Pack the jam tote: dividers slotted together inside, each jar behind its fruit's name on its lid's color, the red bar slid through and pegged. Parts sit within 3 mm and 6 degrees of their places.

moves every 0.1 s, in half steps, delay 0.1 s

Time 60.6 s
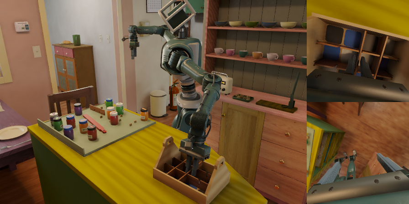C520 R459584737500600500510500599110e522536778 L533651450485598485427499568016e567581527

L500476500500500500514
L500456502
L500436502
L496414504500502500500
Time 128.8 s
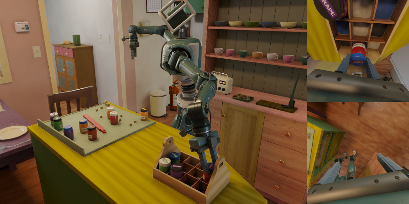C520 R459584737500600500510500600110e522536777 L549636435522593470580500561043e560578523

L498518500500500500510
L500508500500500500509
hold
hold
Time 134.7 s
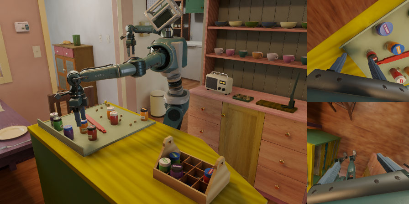C520 R450584769500600500523500597110e518536801 L407624519502600500494500600066e475562547

L413508573498464512500
L415510575496464512500
L415510577496464512500
L417510577496464512500
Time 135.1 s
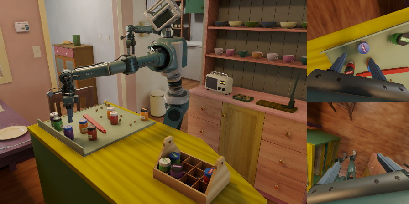C520 R450584769500600500523500597110e518536801 L389626534493600497469500595066e464561552

L419510577496464512500
L419510577496468510500
L423514575496474508500e434500561
L432518567496482506500
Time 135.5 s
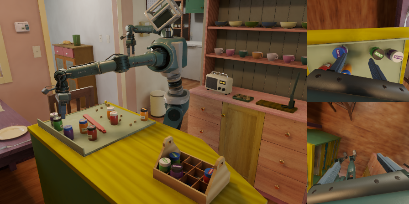C520 R451584769500600500523500597110e518536801 L372628550487599493447499585066e451561563

L446522554498490504500
L469524531
L487522515500498500500
L498512500
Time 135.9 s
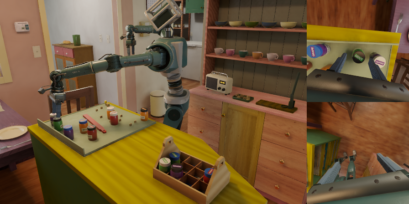C520 R450584769500600500523500597110e518536801 L363633560486599490441500581066e444564572

L498506500
hold
hold
hold
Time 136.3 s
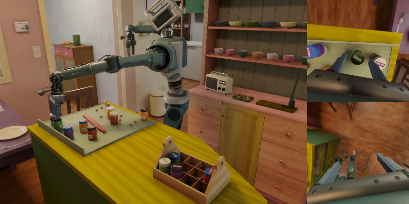C520 R451584769500600500523500597110e518536801 L362634560486599490441500581066e443565572

hold
hold
L502498500
hold
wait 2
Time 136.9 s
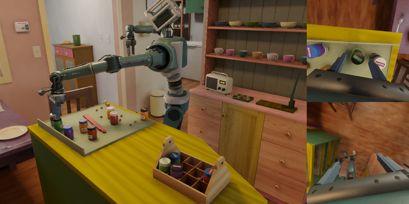C520 R450584769500600500523500597110e518536801 L363634560486599490441500581066e444564572

L500508500
L500516502500500502500
L500524502
L500528500500500500490
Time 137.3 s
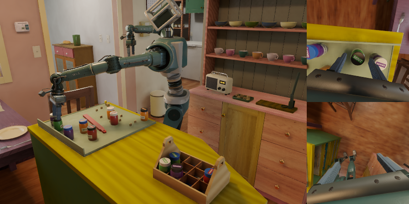C520 R451584769500600500523500597110e518536801 L363637560485598490441499581066e444565572

L500526500
L500520502
L500510500
hold
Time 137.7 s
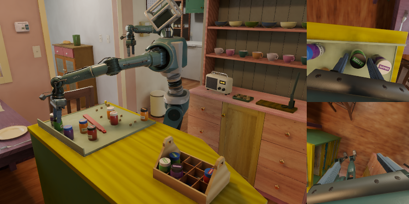C520 R450584769500600500523500597110e518536801 L363641560486599490441499581056e443568573

hold
L500500500500500500476
hold
hold
hold
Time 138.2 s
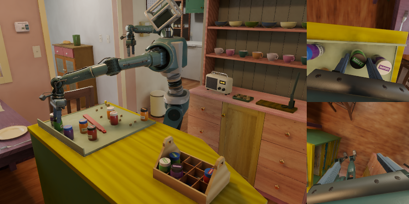C520 R451584769500600500523500597110e518536801 L363641560486598490441499581044e443568573

hold
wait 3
L500490500
L502476498
L504452496
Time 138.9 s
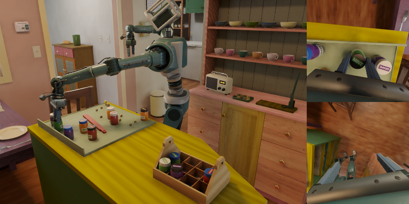C520 R450584769500600500523500597110e518536801 L363640560486598490441499581043e443567572

L512432490500496500500
L531422475500490500500e536450459
L552422454500482500500e554454442
L570438439500474500500e570472433
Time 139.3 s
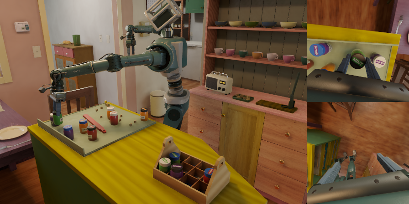C520 R450584769500600500523500597110e518536801 L367626556486598489437500578043e451558564

L578454433500466500500e574484437
L583472431500462500500
L583478431500460500500
L585482431500460500500
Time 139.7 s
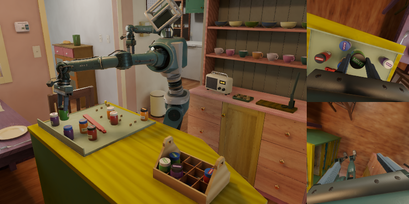C520 R450584769500600500523500597110e518536801 L384617543489598486420499560043e467557551

L585484431500462498500
L587484433500462498500
L588482435500460500500
L590482437500460500500
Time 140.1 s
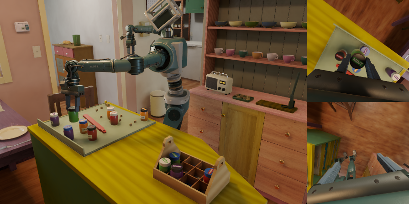C520 R450584769500600500523500597110e518536801 L402614529493598484407499536043e482563544

L590484437500460498500
L592482438500460498500
L592482442500460500500
L594482446500462500500e558538496
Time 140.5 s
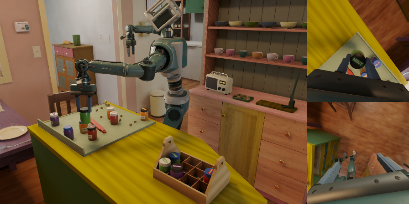C520 R450584769500600500523500597110e518536801 L420610516498598483400499507043e495570541

L596480446500462500500
L594482448500460498500
L594482450500460498500e548512500
L596480452500460498500e554496500
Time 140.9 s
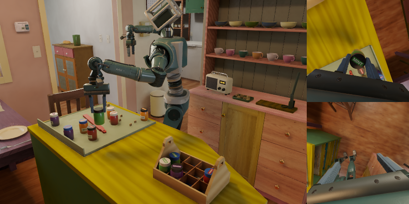C520 R450584769500600500523500597110e518536801 L440606505503599483402499479043e506575541

L598480452500462500500e560482500
L598480454498462500500e562474502
L596480456498462500500e556466502
L597480460500462498500e556458506
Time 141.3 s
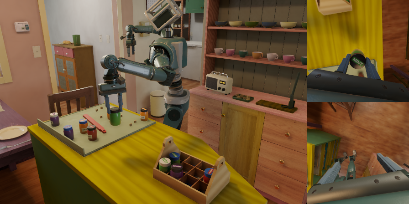C520 R451584769500600500523500597110e518536801 L460602495507598484412499453043e518571541

L599482462500460500500e556454508
Re500500500 L599482464500460500500e554450512
L601482464500462500500e551444516
L603482464498462500500e547446518
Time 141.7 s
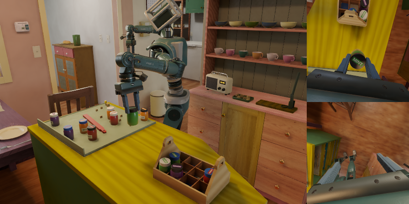C520 R450584769500600500523500597110e518536801 L479599488511599487427499432043e527563543

L601482466498462500500e537460517
L603484470500460500500
L605488470500460500500
L603498472500462500500
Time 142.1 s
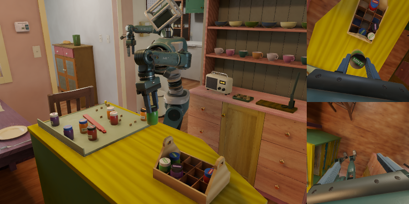C520 R451584769500600500523500597110e518536801 L503595480515599491452499412043e536554547

L601512472500462500500
L591538475500462500500
L579564477500462498500
L559588484500466498500
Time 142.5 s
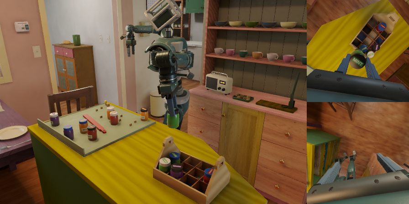C520 R451584769500600500523500597110e518536801 L523600474516599496478499402043e537557547

L538598489498474498500
L518596495498484500500
L508582498500492500500
L502556500500496500500
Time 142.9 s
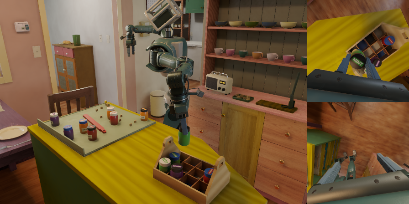C520 R451584769500600500523500597110e518536801 L530619472517598498494499400043e537567547

L498532500
L498514500
L500506500
hold
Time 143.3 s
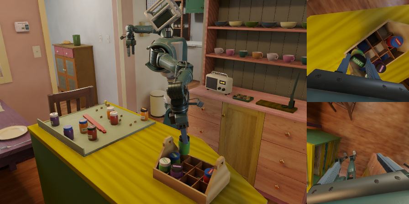C520 R450584769500600500523500597110e518536801 L530626472517598498496499400043e537569547

hold
hold
L496502506
L492510512502500500500
L492524512502500502500
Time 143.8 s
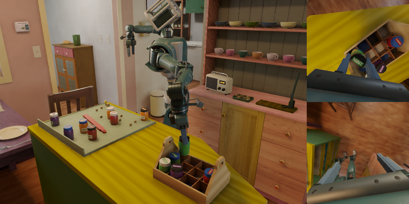C520 R450584769500600500523500597110e518536801 L530626472517598498496499400043e537570547

L494536508502500502500
L498540504
L498542502
L498540500
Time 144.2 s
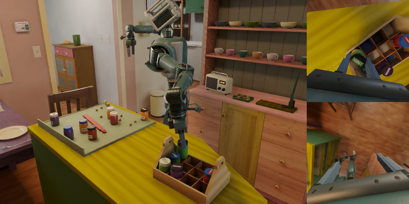C520 R450584769500600500523500597110e518536801 L528634474516599499496500400043e538574547

L500536500
L500526500
L500516500500500500510
L500508500500500500509
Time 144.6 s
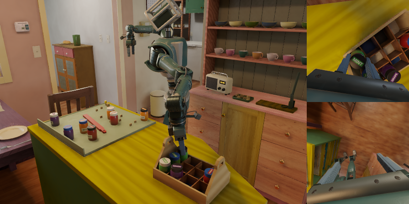C520 R450584769500600500523500597110e518536801 L528640475516599499496500400043e537577547

L500502500
hold
hold
hold
L500490500
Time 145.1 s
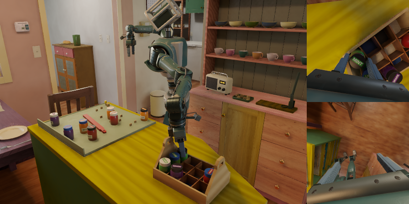C520 R451584769500600500523500597110e518536801 L528641474516599499496500400052e536577547

L500476500500500500514
L500454500
L498434500500502500500e512462502
L492414502500506500500e514450501
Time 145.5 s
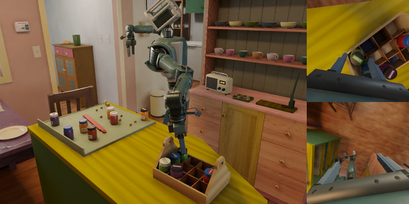C520 R450584769500600500523500597110e518536801 L528635474516599499495500400066e537575547

L480400507500514498500
L462402511500522498500
L445412516500530498500
L429434521500534498500
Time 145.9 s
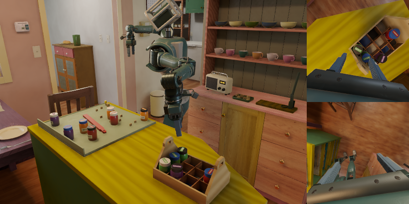C520 R451584769500600500523500597110e518536801 L523615476517598497484500401066e540565548

L417456525500538496500
L409480527500538496500
L405494528500538498500
L405504528498538498500
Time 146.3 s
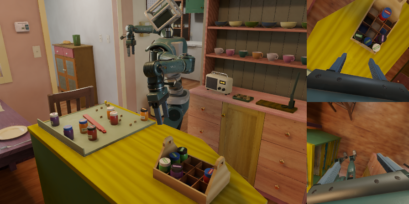C520 R450584769500600500523500597110e518536801 L503607482518598491455500411066e538560547

L405508528498538498500
L405512530498538498500
L405512530498538498500
L405512532498538498500
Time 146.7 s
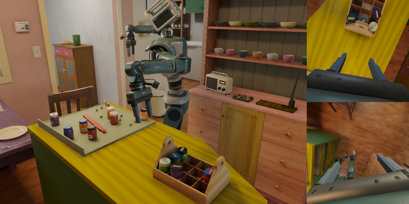C520 R450584769500600500523500597110e518536801 L486609488517598485435500424066e534560545

L407512534498538498500
L407512536498538498500
L407514536498538498500
L409514537498538498500
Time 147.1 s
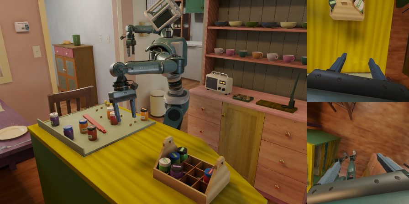C520 R451584769500600500523500597110e518536801 L466611495513597479416500445066e526561543

L409514539498538500500
L410512541498538500500e450508492
L410512543498538500500e450510494
L410514545498538500500e448506496
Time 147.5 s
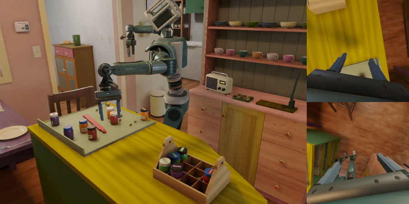C520 R451584769500600500523500597110e518536801 L445614504507596474404500474066e513562540

L412516547496538500500e444506496
L412516549496538500500
L412512549496538500500
L414514551498538500500
